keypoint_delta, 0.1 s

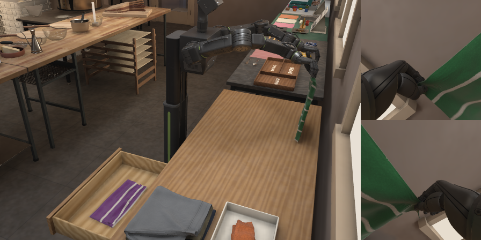R 695 603 1538, 25 80 -55, 74 -52 -42, 0, tips 14 35 106, 19 43 106, 4 40 104, -11 38 102, -23 40 92. L 790 603 1759, 48 85 -21, -78 52 34, 0, tips 13 -31 103, 18 -39 105, 4 -35 104, -10 -39 103, -24 -40 91. Base. Camera 1836, 1 49 87, 100 -1 0

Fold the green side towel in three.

R509504495501501502507496499t504536480i496479490m500493496r500500500l500500500 L509504496504498498503497498t503475487i496518490m501506496r500500500l500500500 B500500500
